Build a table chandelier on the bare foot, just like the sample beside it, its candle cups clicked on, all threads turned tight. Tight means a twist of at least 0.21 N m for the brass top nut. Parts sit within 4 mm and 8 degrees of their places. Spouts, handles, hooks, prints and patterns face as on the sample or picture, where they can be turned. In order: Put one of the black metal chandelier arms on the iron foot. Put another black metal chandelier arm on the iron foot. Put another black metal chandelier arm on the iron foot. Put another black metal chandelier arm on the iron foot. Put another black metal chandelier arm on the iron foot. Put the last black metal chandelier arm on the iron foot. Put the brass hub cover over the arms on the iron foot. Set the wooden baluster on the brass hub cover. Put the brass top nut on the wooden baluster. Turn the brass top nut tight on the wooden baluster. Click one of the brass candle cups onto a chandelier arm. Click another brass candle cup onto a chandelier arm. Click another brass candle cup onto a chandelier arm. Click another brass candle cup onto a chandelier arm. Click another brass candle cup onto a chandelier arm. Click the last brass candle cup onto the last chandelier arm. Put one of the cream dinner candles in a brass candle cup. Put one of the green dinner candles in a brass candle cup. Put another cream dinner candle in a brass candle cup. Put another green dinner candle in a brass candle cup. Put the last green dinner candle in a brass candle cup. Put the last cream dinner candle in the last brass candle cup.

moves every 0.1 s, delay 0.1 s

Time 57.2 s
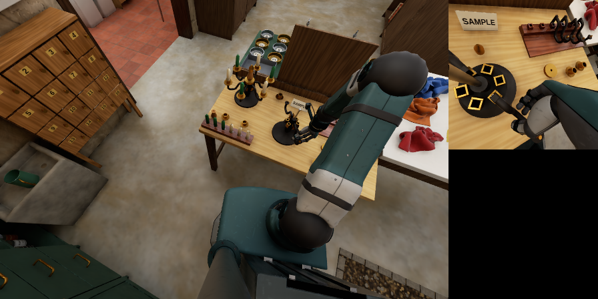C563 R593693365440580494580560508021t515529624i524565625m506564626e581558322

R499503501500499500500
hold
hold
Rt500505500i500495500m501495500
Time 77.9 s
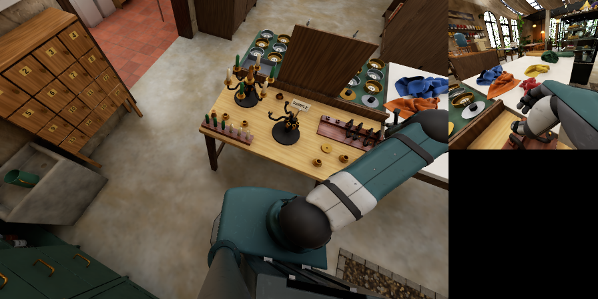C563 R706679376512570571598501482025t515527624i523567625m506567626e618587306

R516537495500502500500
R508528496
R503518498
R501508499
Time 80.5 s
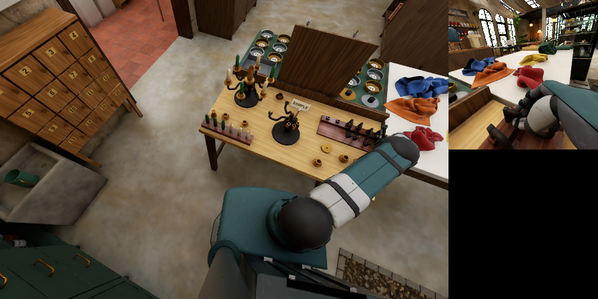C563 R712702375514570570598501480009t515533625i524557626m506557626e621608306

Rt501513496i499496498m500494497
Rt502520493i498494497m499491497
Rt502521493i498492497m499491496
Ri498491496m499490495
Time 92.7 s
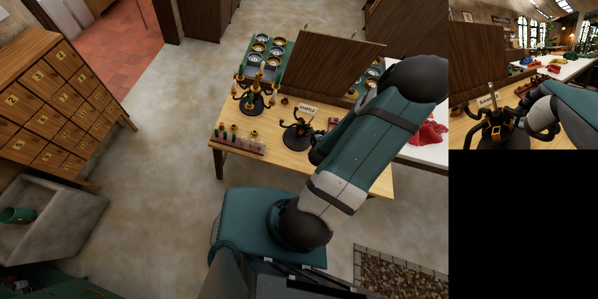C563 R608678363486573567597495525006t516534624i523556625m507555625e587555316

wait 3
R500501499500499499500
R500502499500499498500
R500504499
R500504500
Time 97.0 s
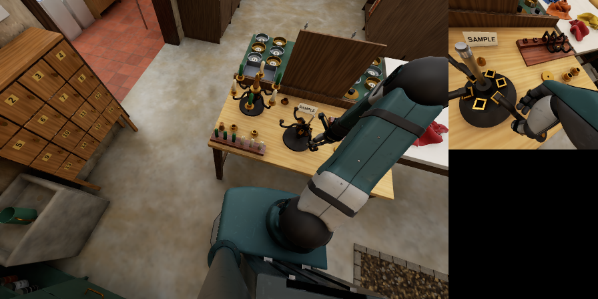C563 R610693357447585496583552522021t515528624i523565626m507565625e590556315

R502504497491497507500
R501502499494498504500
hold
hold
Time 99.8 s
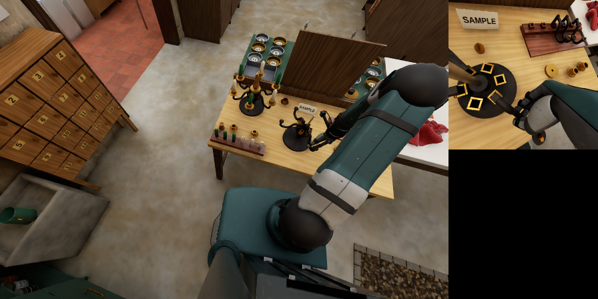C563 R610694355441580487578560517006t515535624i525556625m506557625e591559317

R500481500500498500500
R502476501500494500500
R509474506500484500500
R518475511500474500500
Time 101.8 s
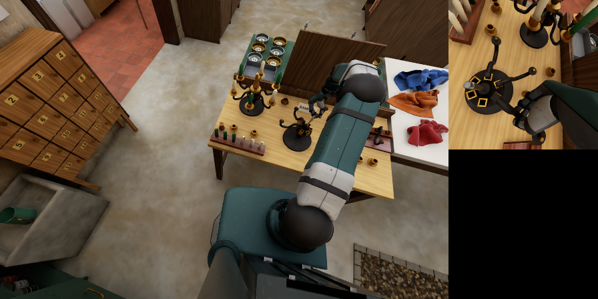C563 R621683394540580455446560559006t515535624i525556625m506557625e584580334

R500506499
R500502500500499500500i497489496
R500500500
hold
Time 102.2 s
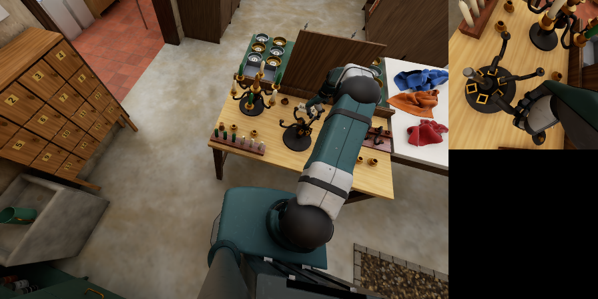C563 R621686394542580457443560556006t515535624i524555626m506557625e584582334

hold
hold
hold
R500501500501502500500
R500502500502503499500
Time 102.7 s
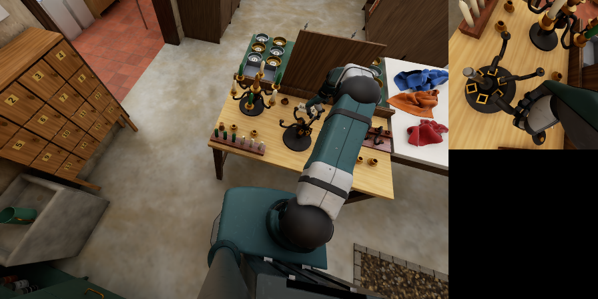C563 R621686394542580457444560557006t515535624i524555626m506557625e584581334

R500502500502503499500
R500501501501503499500
R500501501501502500500
R500501500500501500500
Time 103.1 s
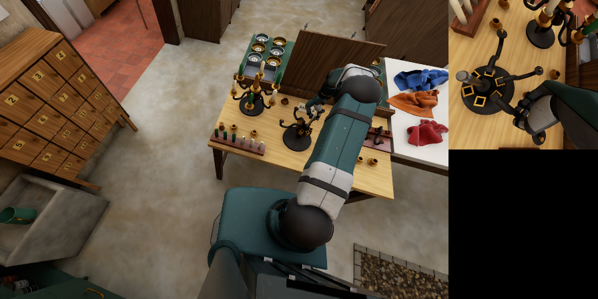C563 R621687394541580457447559561006t515535624i524555626m506557625e584581334

R500502500
R500503500
R500504500
R500504500
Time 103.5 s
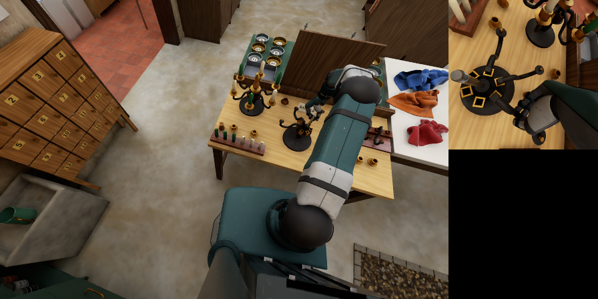C563 R621688394541580457447560561006t515535624i524555626m506557625e584582334

R500503500
hold
hold
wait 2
R500504500
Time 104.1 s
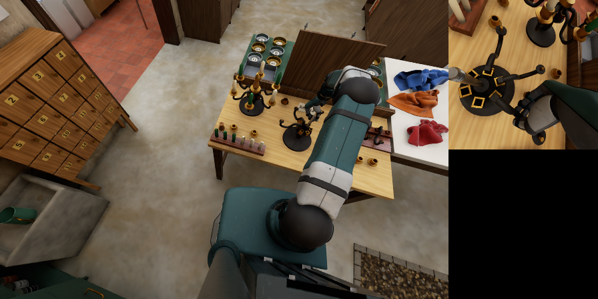C563 R621689394541580457447560561006t515535624i524555626m506557625e584582334

R500509500
R500511500
R500510499
R500506500
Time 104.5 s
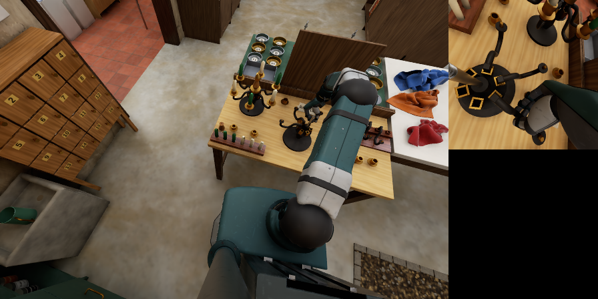C563 R620693394541580457447560561006t515535624i524555626m506557625e585585335

hold
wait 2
Rt501510497i498494498m500496498
R500500500t501500500i500499500m500499500
Rt500498500i500502500m500502500
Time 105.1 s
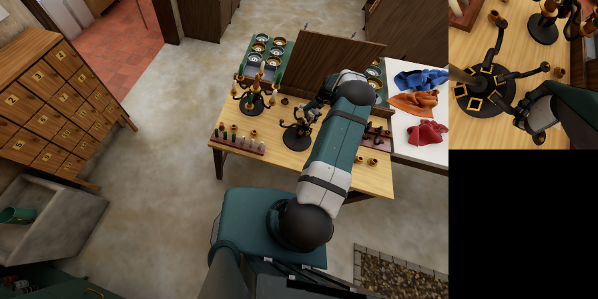C563 R621694394541580457447560561007t515535624i524556626m506557625e585586335

R500499500t500496500i500504500m500504500
R500494500t500492500i501511500m500509500
R500487499t500493500i500510499m500508500
R500475499t500497500i500506499m500505500
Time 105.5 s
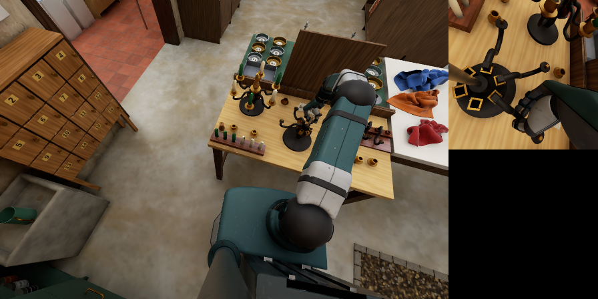C563 R621692394541580457447560561020t515528624i525563626m506564625e585584334

R500464500i499501500
R501454500
R501449499
R502447498500501500500
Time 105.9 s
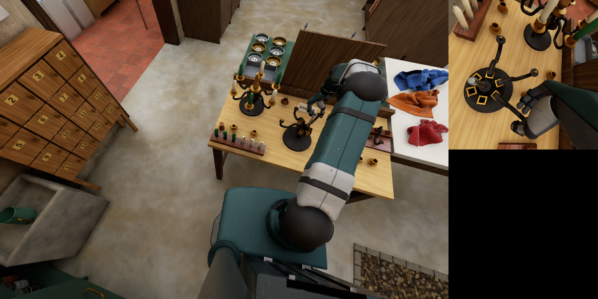C563 R621675394541580457447559561025t515527624i524566626m506567625e583572330

R503447497
R504447497
R504447497500502500500
R506449495502509499500
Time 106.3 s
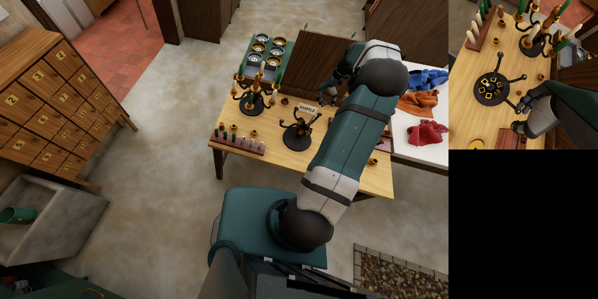C563 R622652393541581457448559562024t515527624i524566626m506567625e581561325

R508451494504516498500
R510453493507521498500
R511455491508525498500
R514457489509526498500
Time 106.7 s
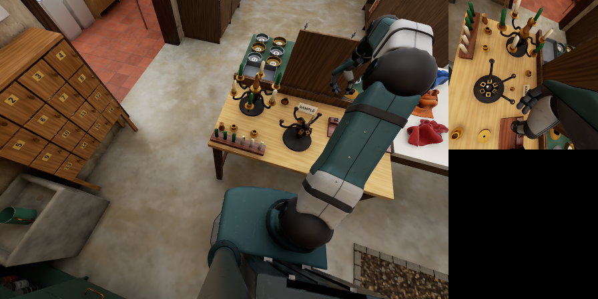C563 R625633391533583455464556575024t515527624i524566626m506567625e580553318

R516460487509526499500
R520465483509526499500
R524471480509526499500
R527480477509525500500
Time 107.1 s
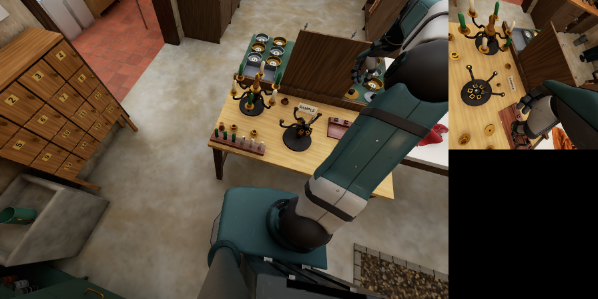C563 R632614384515589457503543590024t515527624i524566626m506567625e579541305

R529490475509525500500
R530499474509525500500
R531505474509526500500
R533508475510526500500
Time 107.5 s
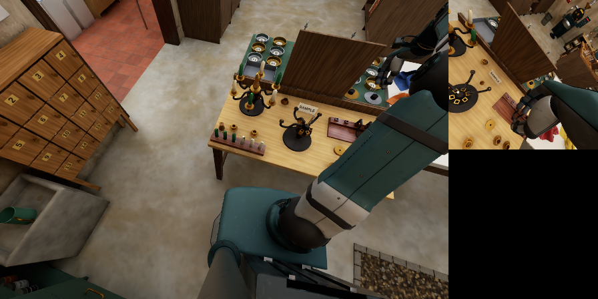C563 R644611374499595467539530587024t515527624i524566626m506567625e581537297

R535509477510525499500
R536510480511524499500
R538510484511524500500
R540510488512525500500
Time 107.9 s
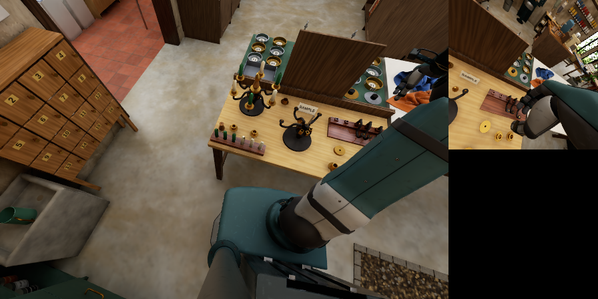C563 R659615366490598486569517570024t515527624i524566626m506567625e585537292

R542511492513524499500
R543512496514523499500
R544512502515523500500
R545512508516522500500
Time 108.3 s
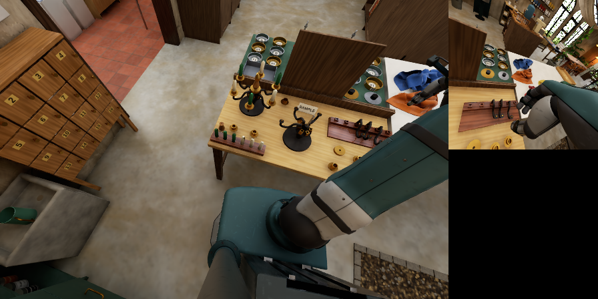C563 R677620365488599510590506542024t515527624i524566626m506567625e593542293

R545513513517521500500
R543518515518520500500
R540524516519520500500
R535532515521519500500
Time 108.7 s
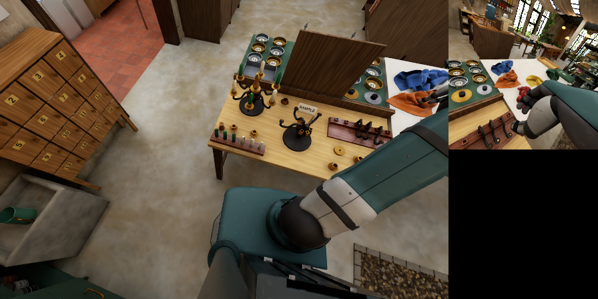C563 R697626372494592538599501512024t515527624i524566626m506567625e603553298

R530540513521518500500
R524546510522517501500
R519550508521516501500
R515552506514510501500
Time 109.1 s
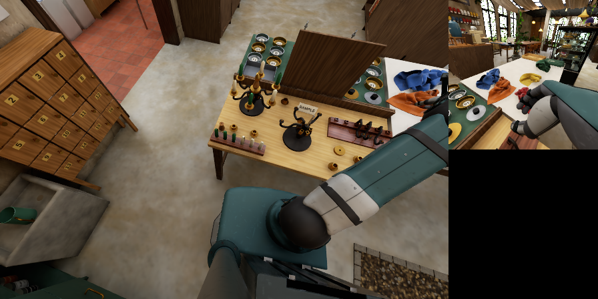C563 R709643378507576565599504485024t515527624i524566626m506567625e612568302

R512553506506504500500
R510553505
R508554503501501500500
R505553502
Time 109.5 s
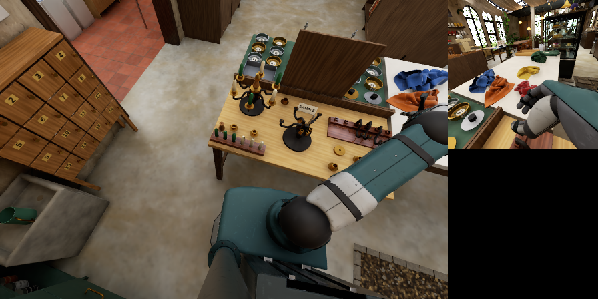C563 R715666381511570571598506479024t515527624i524566626m506567625e618587306

R504552501
R503547501500500499500
R501540500
R500529499
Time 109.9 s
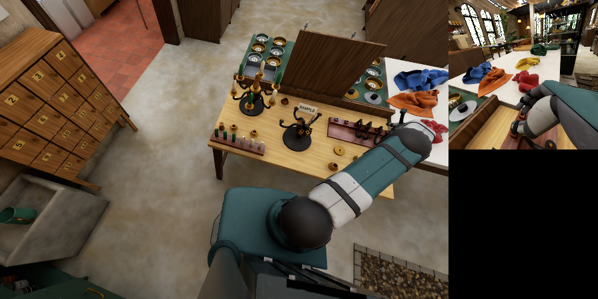C563 R716688382511569571598506479024t515527624i524566626m506567625e620605308

R500517499
R500508499
hold
hold
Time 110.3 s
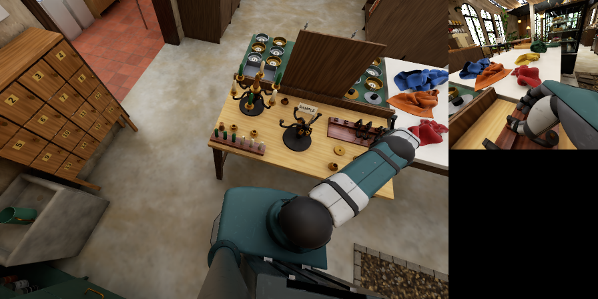C563 R716695381511569571598506479024t515527624i524566626m506567625e620610308

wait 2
R500503500
R500507500
R500512501
R500515501
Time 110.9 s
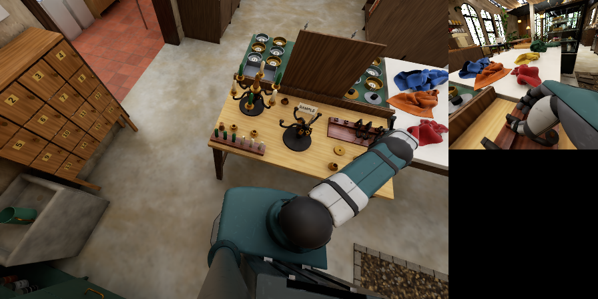C563 R716697381511569571598506479024t515527624i524566626m506567625e620613307

R500514500
R500509500
R500504500
hold
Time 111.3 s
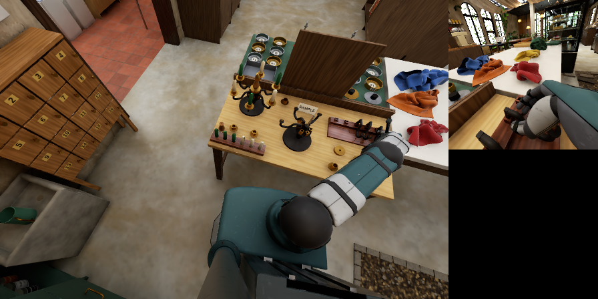C563 R716702382511569571598506479024t515527624i524566626m506567625e620618307

hold
hold
Rt500505500i500494500m500495500
hold
Rt500505500i500494500m500495500
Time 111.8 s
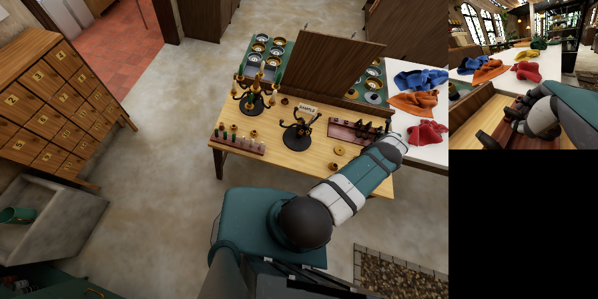C563 R716702382511569571598506479017t515530624i524562626m506563625e620619307

Rt500504500i500494500m500495500
Rt500504500i500494500m500495500
Rt500504500i500493500m500495500
Rt500499500i500499499m500495500
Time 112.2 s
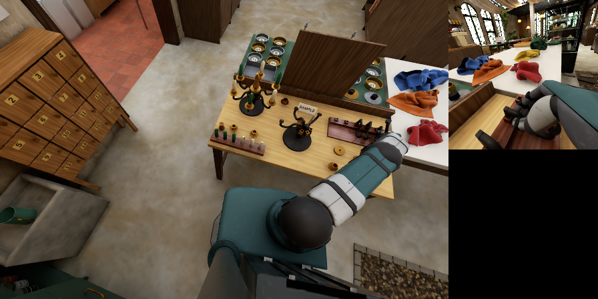C563 R716702382511569571598506479009t515533625i524557627m506558626e620619307

Rt500504499i499496498m500498499
Rt501513496i498493497m500496497
Rt502521493i498490497m500494496
Rt503522492i498489496m499492496
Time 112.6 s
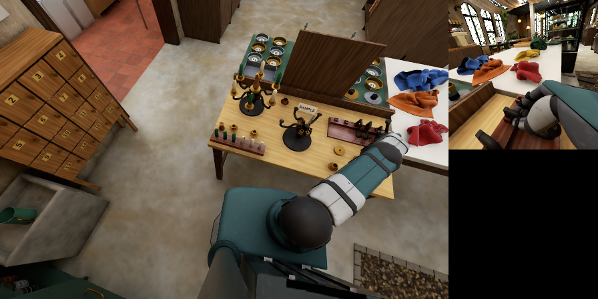C563 R716702382511569571598506479007t515534624i524555626m507556625e620619307

hold
hold
R500494500
R499487500
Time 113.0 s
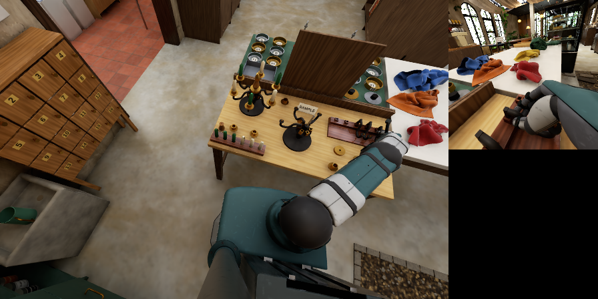C564 R716701382511569571598506479006t515534624i524555626m506556625e620618307

R497479499
R492474497499499500500
R479474493
R465476488499498500500
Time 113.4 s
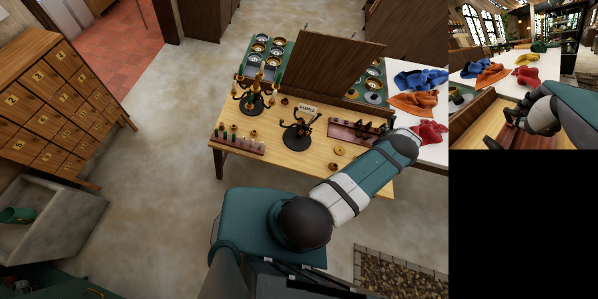C563 R712691380511569571598506480006t514535624i524555626m506557625e620601308

R456480485499497499500
R451486483499497499500
R449489483499497500500
R449490484498497500500
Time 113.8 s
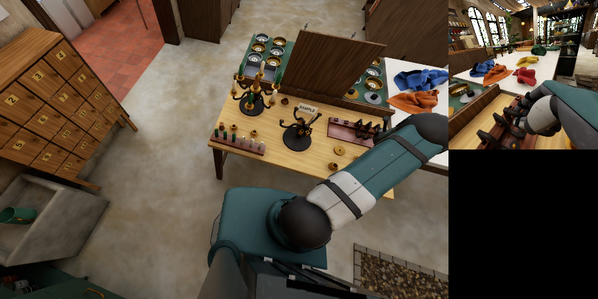C563 R692684372509570571599504483006t514535624i524555626m506557625e615578307

R448490486498496500500
R447490488499496500500
R447490490499495500500
R447490492499494500500
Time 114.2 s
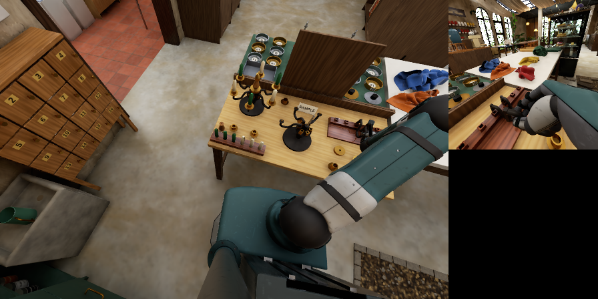C563 R669680365506571570599503489006t514535624i524555626m506557625e607564306

R446490495499494500500
R446490497499493499500
R446490500499492499500
R446490501499491500500
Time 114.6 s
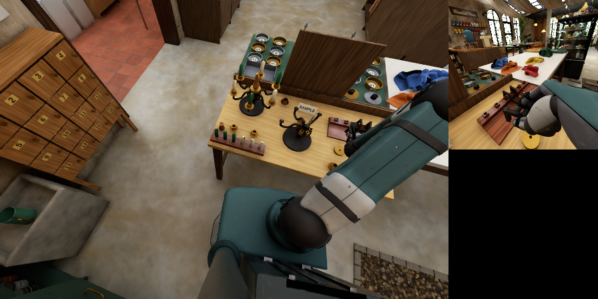C563 R646675362500572569600501499006t514535624i524555626m506557625e598555306

R446491503499491500500
R446491505499490500500
R446492506499489499500
R447495505499489499500
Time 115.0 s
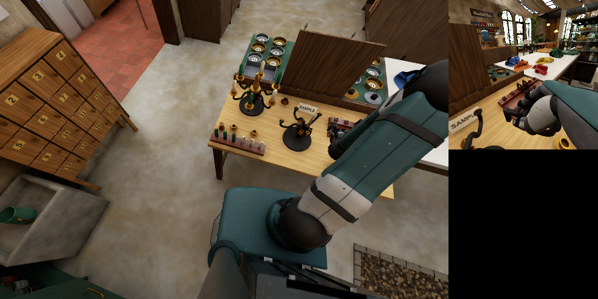C563 R623671362491573567599500513006t514535624i524555626m506557625e589548308

R455503505499491500500
R465510504500493500500
R479514503500495500500
R491513502
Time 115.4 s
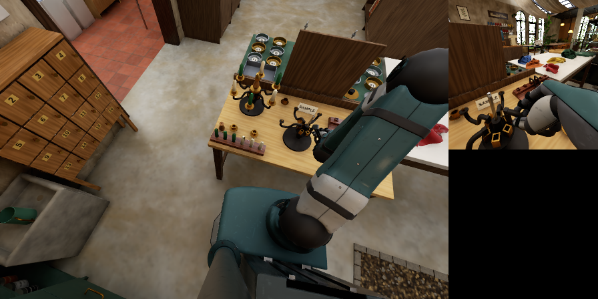C563 R608674363484574565597499524006t514535624i524555626m506557625e585550313

R497508502
hold
R500500500
hold
hold
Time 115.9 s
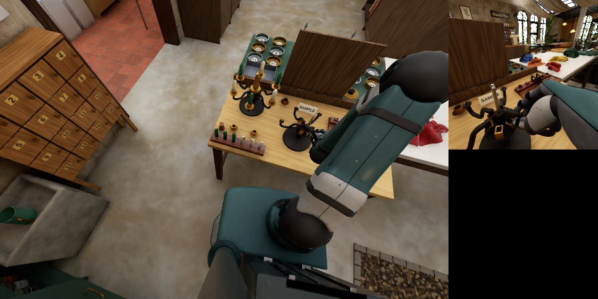C563 R607676363484574565597499525006t514535624i524555626m506557625e585552314

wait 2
R501500500500501501500
R501501500500501502500
R501502500501502503500
R502503500501504504500
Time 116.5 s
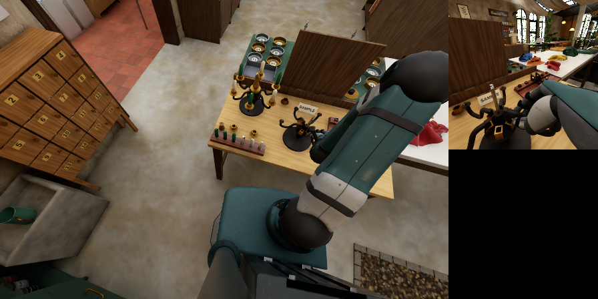C563 R607677363483573566597502523006t514535624i524555626m506557625e585552315

R502502499501503504500
R501501499500502503500
R500501500
hold
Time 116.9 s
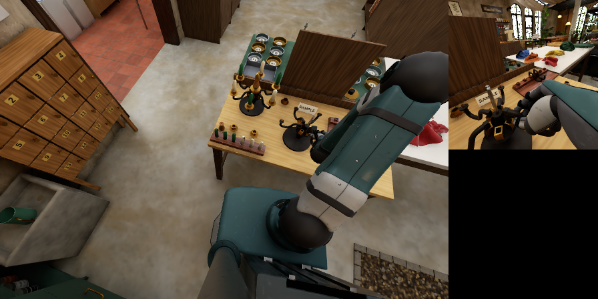C563 R608678363482572567598506519006t514535624i524555626m506557625e586552315

hold
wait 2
R500501500
R500503500501501500500
R500503499
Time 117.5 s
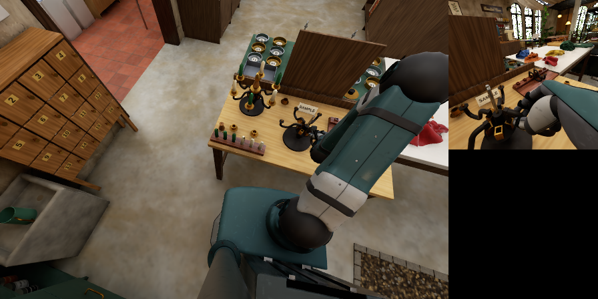C563 R608678363482572568598506519006t514535624i524555626m506557625e586553315

R500503499
R500502500t505520492i497488495m500491495
hold
hold
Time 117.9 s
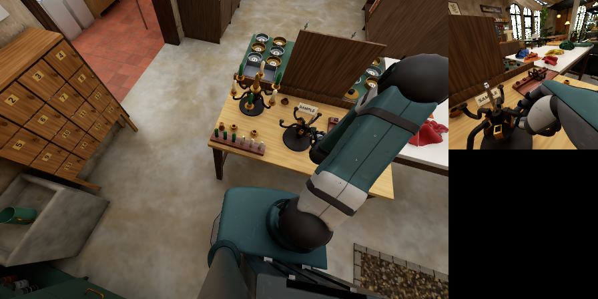C563 R608679363482571568598506519006t515535624i525555626m506556625e587554316

hold
hold
R500505500
R500510500
R500513500
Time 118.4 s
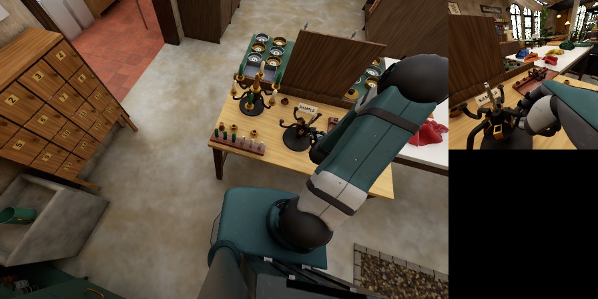C563 R608681363482571568598506519006t515535624i525555626m506556625e588556317

R500512499
R500507499
hold
hold
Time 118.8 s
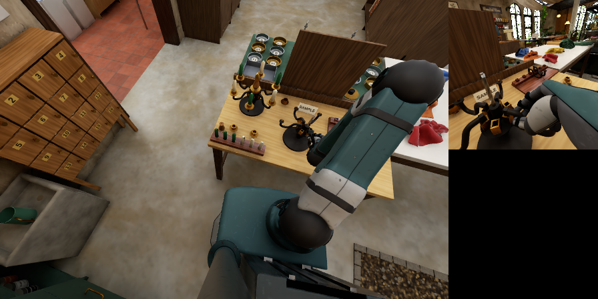C563 R608685363482571568598506519006t515535624i525555626m506556625e589560319

hold
Rt502510497i498494498m500495498
Rt499500500i500499500m500499500
Rt500498500i500502500m500502500
Rt500497500i500504500m500504500
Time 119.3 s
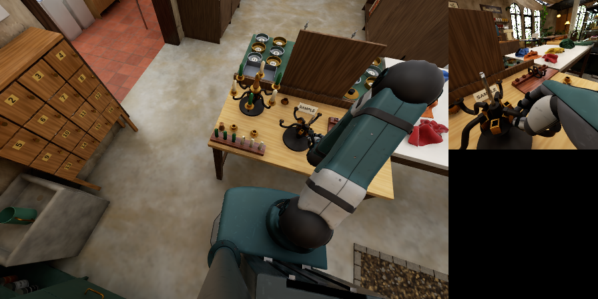C563 R608685363482571568598506519009t515533624i525556626m507557625e589560319

Rt501494500i500511500m500507500
Ri500510499m500507500
Rt500498500i499505499m500504500
Rt500501500i499501500
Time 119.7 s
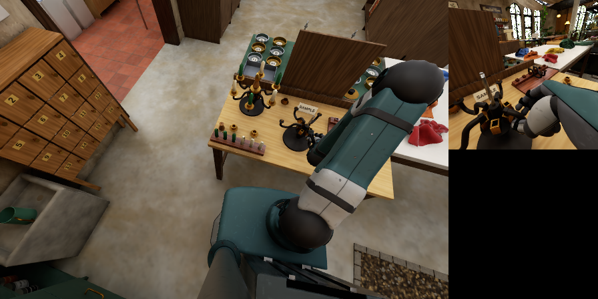C563 R608685363482571568598506519023t515527624i524565625m507564625e589559319

R500500500498500501500
R500501500496499501500i500499500
R501502499492498502500
R502503498487497505500
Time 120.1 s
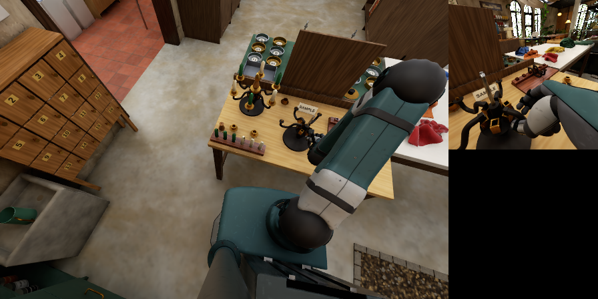C563 R608685363481574564598508520021t515529624i524565625m507565625e588557318

R503505497482496507500
R504506497479494508500
R505507496478493509500
R505507495478493510500
